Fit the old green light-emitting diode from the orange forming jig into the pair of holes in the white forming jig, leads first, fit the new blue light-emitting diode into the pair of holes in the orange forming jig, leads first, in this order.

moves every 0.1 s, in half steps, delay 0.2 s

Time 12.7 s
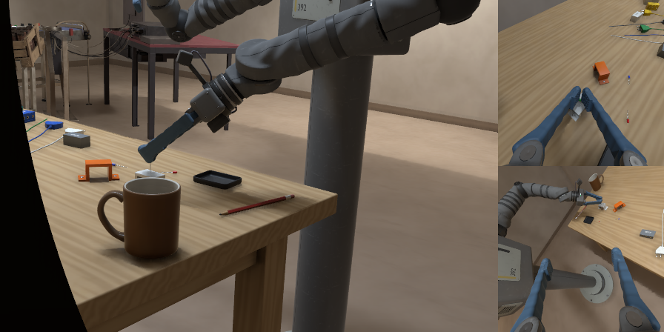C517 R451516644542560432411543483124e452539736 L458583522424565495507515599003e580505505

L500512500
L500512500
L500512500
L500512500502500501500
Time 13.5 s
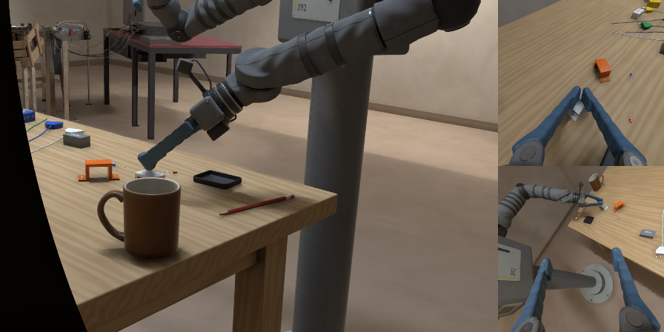C517 R451516644542560432411543483124e452539736 L458587522424565496507515599003e580508505

hold
hold
hold
L500500500500500500508
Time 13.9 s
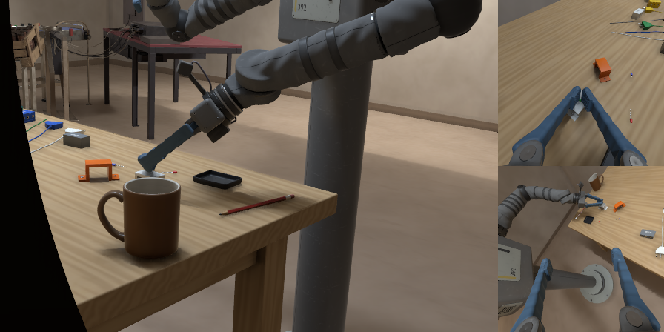C517 R451516644542560432411543483124e452539736 L458588522424565496507515599003e581510505

hold
hold
hold
hold
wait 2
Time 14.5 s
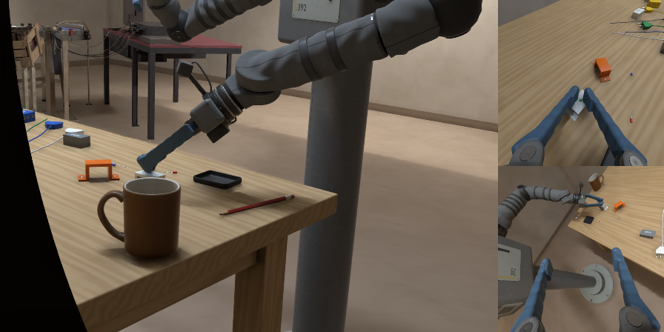C517 R451516644542560432411543483124e452539736 L458588522424565496507515599014e581510505

hold
L500484500
L496468505500500497500
L484462526500500484500
L470468551503500466500
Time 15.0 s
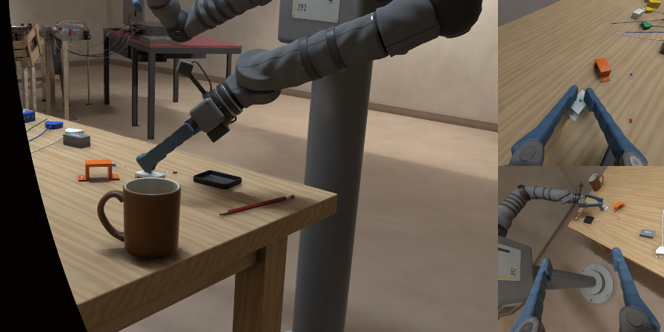C517 R451516644542560432411543483124e452539736 L458587522424565496507515599014e581510505

L453480581502502447500
L446492598502502432500
L443500609502502423500e285404576
L441502615503500419500
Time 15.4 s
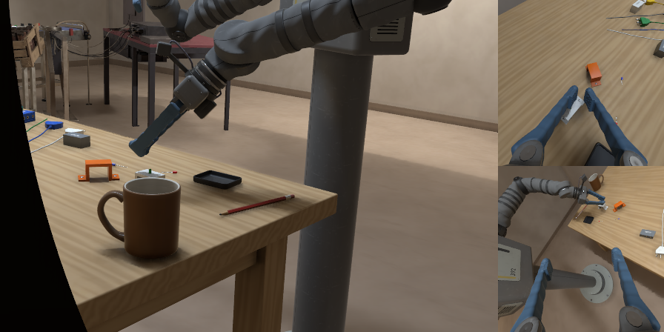C517 R451516644542561432411543483124e452539736 L453582529436577497509512599014e571502506

L441502617503500419500
L444504617505500423500
L454518602506502437500
L466538578504502454500
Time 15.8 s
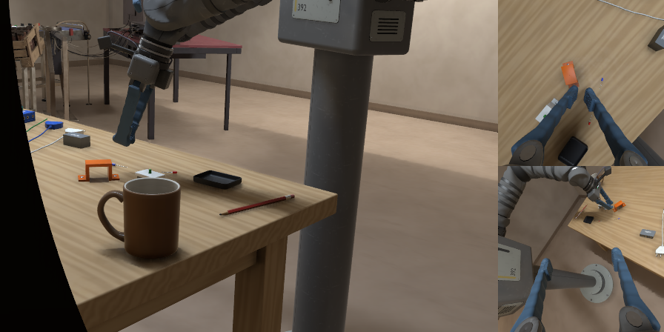C517 R451516644542561433411543483124e452539736 L443583546474597498514506599014e537489519

L480554546502500473500
L490560521
L496554507
L499546502
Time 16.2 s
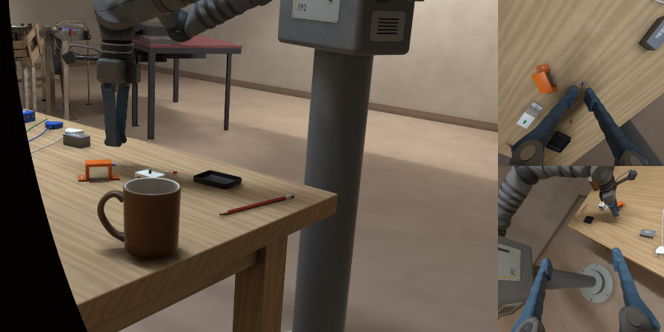C517 R451516644542561432411543483124e452539736 L438589558499600500515500599014e515492539

L500532500
hold
hold
hold
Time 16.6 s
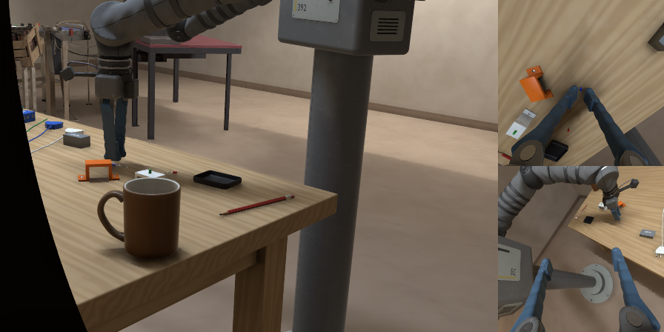C517 R451516644542560432411543483124e452539737 L438596559500600500515500599014e513498543

hold
L500506500500500500493
L501510498
L503512500
L503512500
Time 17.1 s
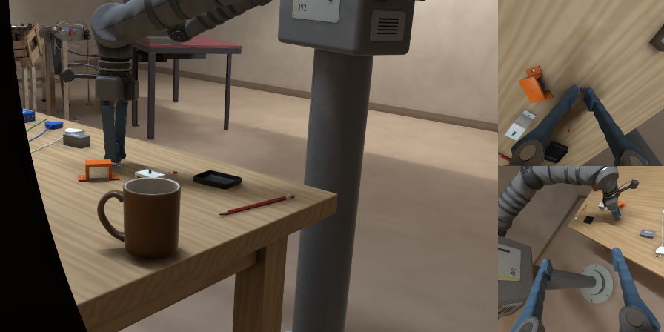C517 R451516644542560432411543483124e452539737 L438596558500600500515500599014e513498542

hold
L500506500
hold
hold
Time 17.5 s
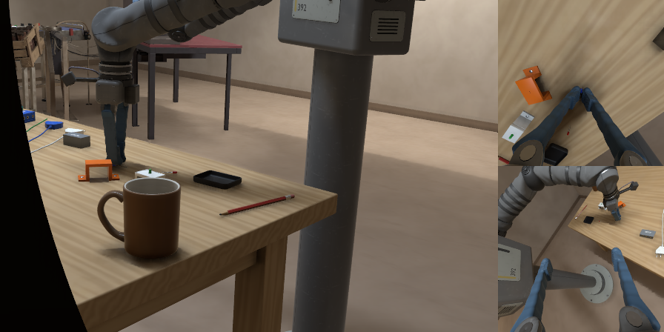C517 R451516644542560432411543483124e452539736 L438598558500600500515500599004e513500542

L500500500
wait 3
L500502500
L500504500
hold
L500504500
L500504500
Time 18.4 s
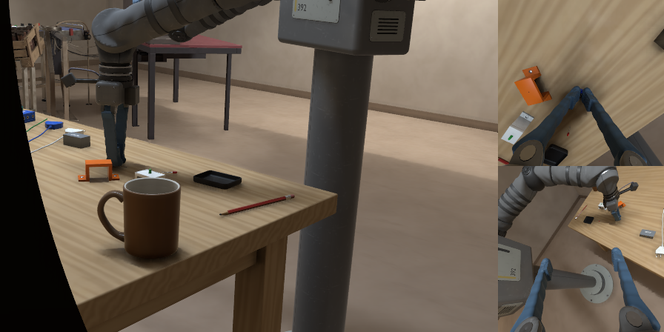C517 R451516644542560432411543483124e452539736 L438599558500600500515500599004e513500543

L500504500
L500504500
L500504500
hold
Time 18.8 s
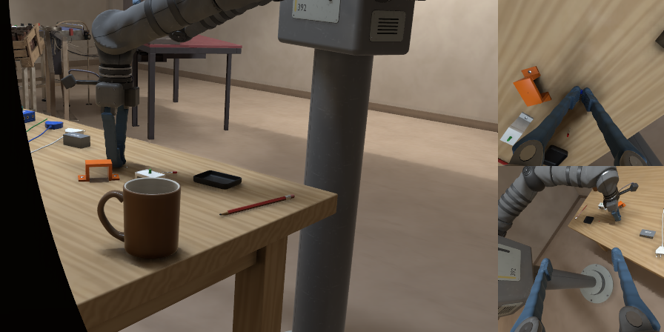C517 R451516644542560432411543483124e452539736 L438599558500600500515500599004e513500543

L500504500
hold
L500504500
L500506500
L500500500
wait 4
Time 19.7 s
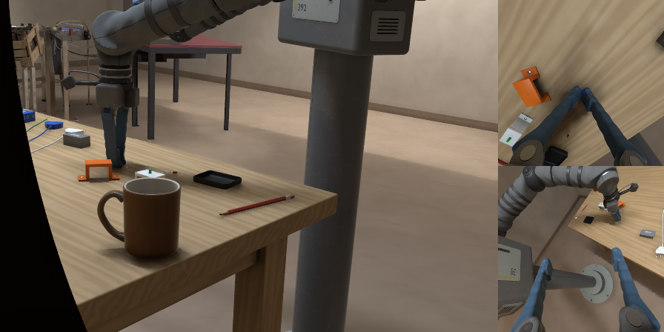C517 R451516644542560432411543483124e452539737 L438600558500600500515500599004e513501543

hold
hold
hold
L500502500
hold
L500504500
hold
L500506500
hold
L500508500
hold
L500500500
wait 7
L500502500
hold
L500504500
hold
L500506500
hold
L500508500
hold
L500510500
hold
L500512500
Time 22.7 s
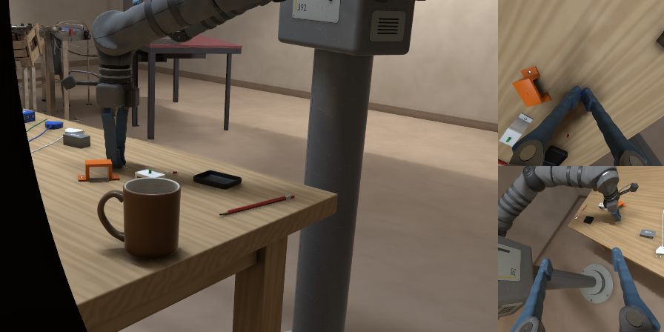C517 R451516644542560432411542483124e452539736 L438600558500600500515500599004e513501543

hold
L500500500
hold
hold
hold
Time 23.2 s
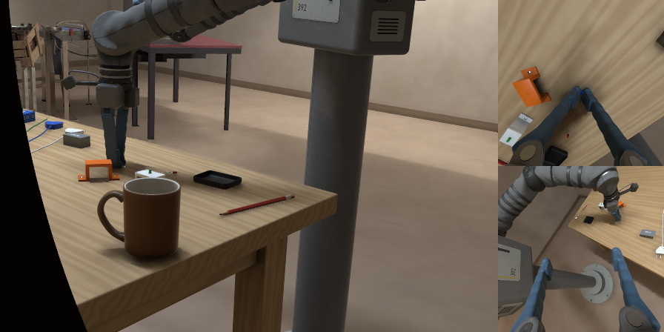C517 R451516644542560432411543483124e452539737 L438600558500600500515500599004e513501543

hold
hold
L500494500
L500488500
L500480500
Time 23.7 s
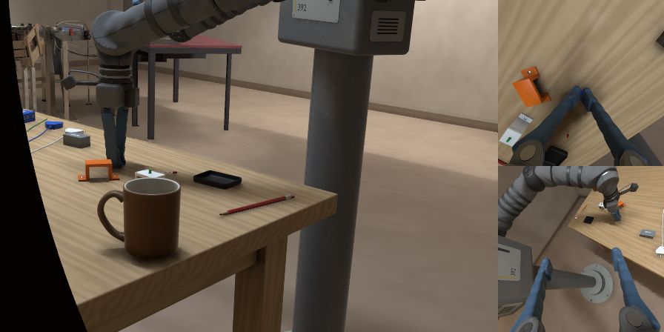C517 R451516644542560432411543483124e452539737 L438600558500600500515500599003e513501543

L500478500
L500482500
hold
hold
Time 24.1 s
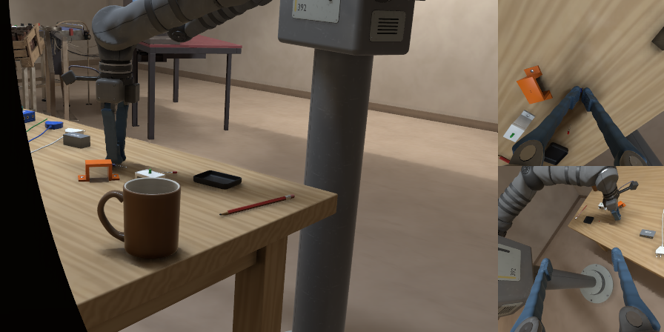C517 R451516644542560432411543483124e452539737 L438597558500600500515500599004e513499542

hold
L500506500500500500510
L500510500
L500510500
hold
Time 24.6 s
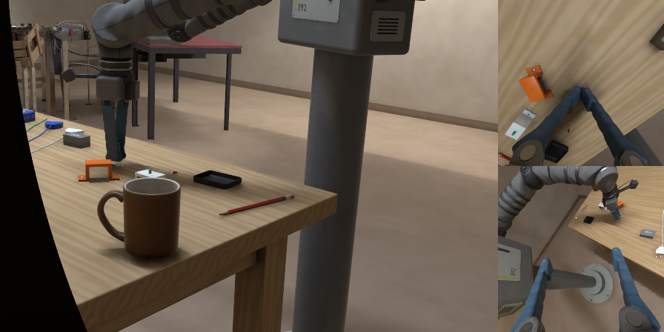C517 R451516644542560432411543483124e452539736 L438596558500600500515500599004e513498542

hold
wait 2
L498506499500500500493
L497510497
hold
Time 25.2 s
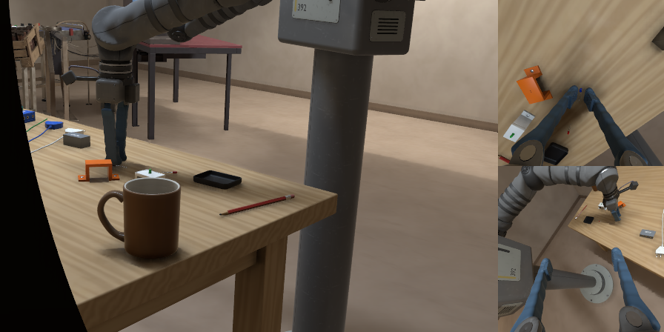C517 R451516644542560432411543483124e452539736 L438597558500600500515500599014e513499542

hold
hold
hold
hold
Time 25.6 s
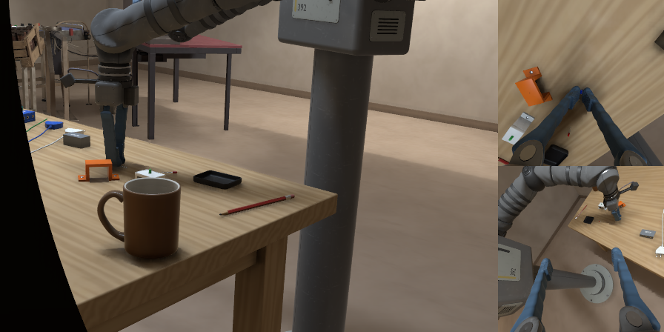C517 R451516644542560432411543483124e452539737 L438599558500600500515500599004e513500543

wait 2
L500502500
hold
L500504500
L500504500
L500504500
L500504500
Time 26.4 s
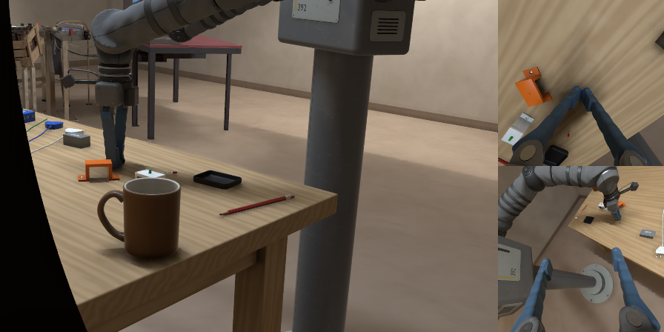C517 R451516644542560432411543483124e452539737 L438599558500600500515500599004e513500543

L500504500
L500504500
hold
L500504500
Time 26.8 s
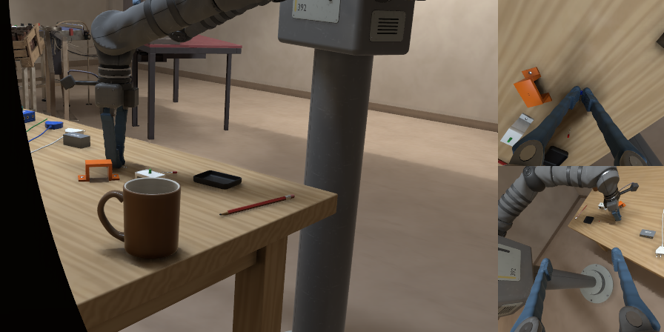C517 R451516644542560432411543483124e452539737 L438600558500600500515500599004e513501543

hold
L500506500
hold
L500508500
hold
L500510500
hold
L500512500
L500500500
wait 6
L500504500
hold
L500506500
L500508500
L500510500
hold
L500512500
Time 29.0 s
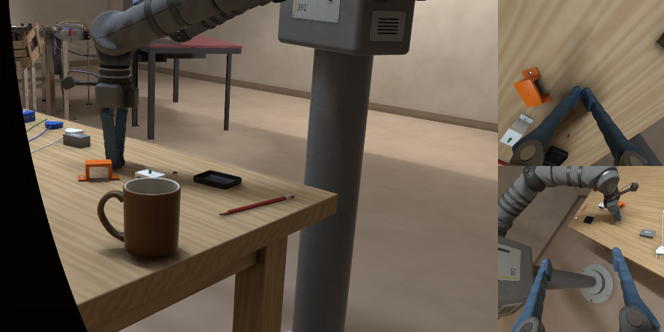C517 R451516644542560432411543483124e452539736 L438600558500600500515500599004e513501543

hold
L500514500
hold
L500516500
hold
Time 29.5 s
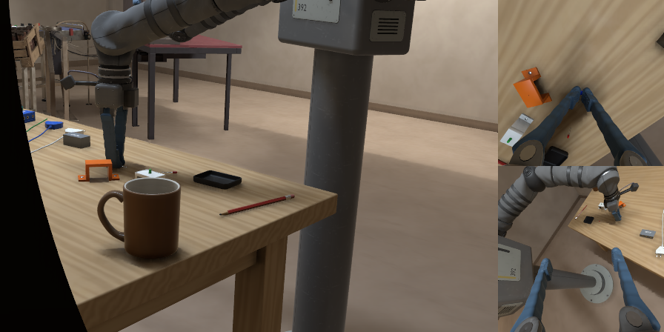C517 R451516644542560432411542483124e452539736 L438600558500600500515500599003e513501543

L500518500
hold
L500500500
hold
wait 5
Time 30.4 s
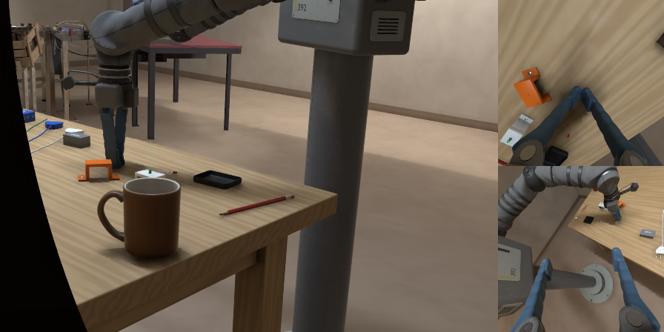C517 R451516644542560432411543483124e452539737 L438600558500600500515500599003e513501543

hold
L500498500
hold
L500496500
L500494500
L500492500
L500488500
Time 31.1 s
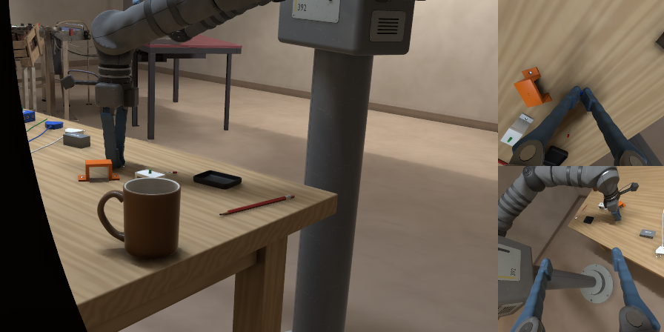C517 R451516644542560432411543483124e452539737 L438599558500600500515500599004e513501543

L500488500
hold
hold
hold
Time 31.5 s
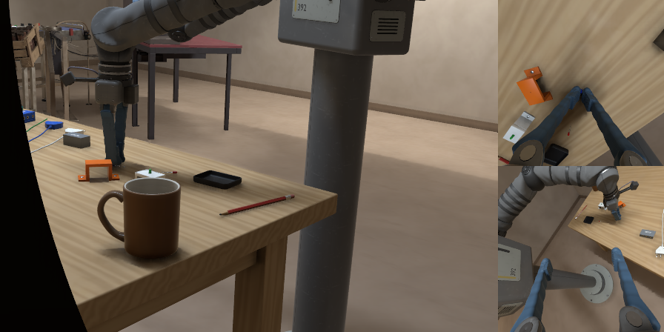C517 R451516644542560432411543483124e452539737 L438598558500600500515500599004e513500543

L494500500502500504510
L489502501501500508500
L483502501501500514500
L480502502501500517500
L482502503503500515500
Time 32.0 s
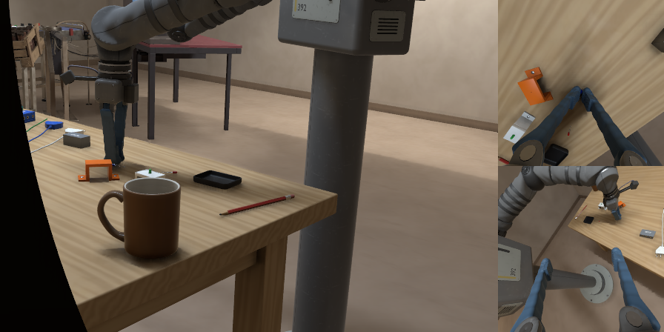C517 R451516644542560432411543483124e452539737 L437597558498600500514500599004e513499542

L486502501503500513500
L490502502
hold
L497500500500500503500
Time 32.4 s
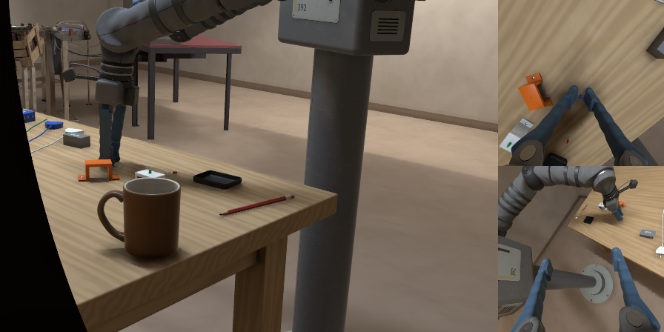C517 R451516644542560432411543483124e452539737 L434598558490600501515500599014e515500540

hold
hold
hold
L500502500500504500495
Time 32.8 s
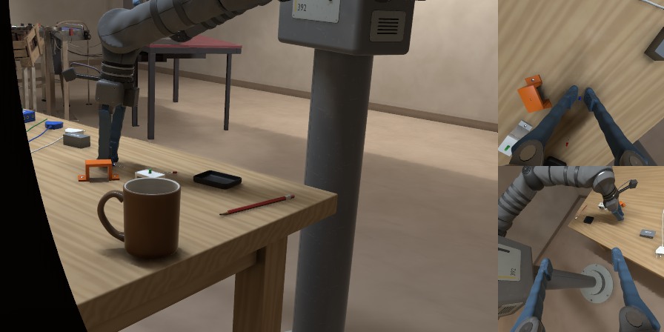C517 R451516644542560432411543483124e452539737 L433598559488599501515500599014e516500539

L501502498500508500500
L503504500500510500500
L502504501500510500500
L502506501
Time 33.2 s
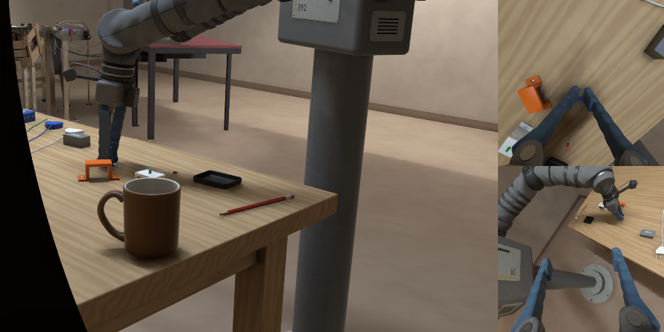C517 R451516644542560432411543483124e452539737 L433598559488599502517500599008e516500539

L500506500
L500506500
hold
hold
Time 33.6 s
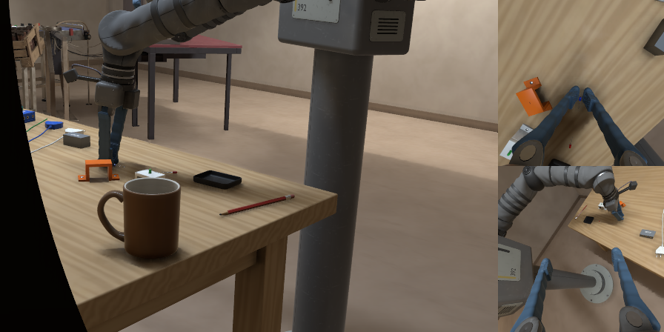C517 R451516644542560432411543483124e452539737 L434599559488599502521500598008e516501539

hold
hold
L502504501
L502508501
hold
hold
L502510501500500500497
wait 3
L501508498
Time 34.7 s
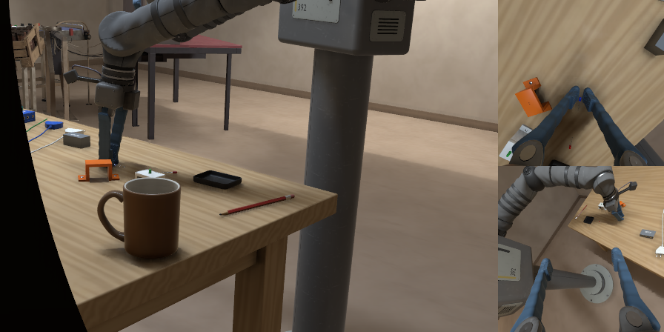C517 R451516644542560432411542483124e452539736 L434599559488599502521500598008e516501539

hold
hold
hold
L500500500
